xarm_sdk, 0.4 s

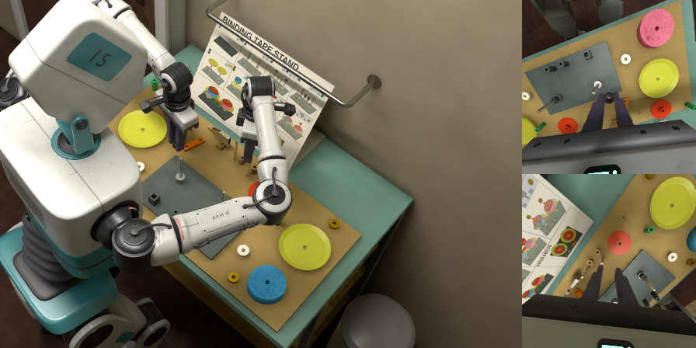R 516 -78 152, -1 0 -100, -77 -64 1, 29. L 375 64 154, 0 1 -100, 2 100 1, 22. Base. Camera -263 -817 1574, 44 38 -82, 76 -64 11
right.set_servo_cartesian([515.6, -77.8, 151.6, 179.6, 0.6, -50.4])
right.set_gripper_position(192)
left.set_servo_cartesian([375.0, 63.7, 153.9, 179.5, 0.1, 179.0])
left.set_gripper_position(146)
base.move(0.0, 0.0, 0.0)

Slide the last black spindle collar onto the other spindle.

right.set_servo_cartesian([534.7, -69.5, 131.8, 179.8, 0.1, -50.0])
left.set_servo_cartesian([362.5, 27.8, 152.9, 180.0, 0.0, 179.9])
left.set_gripper_position(115)
base.move(-0.1, 0.0, 0.0)
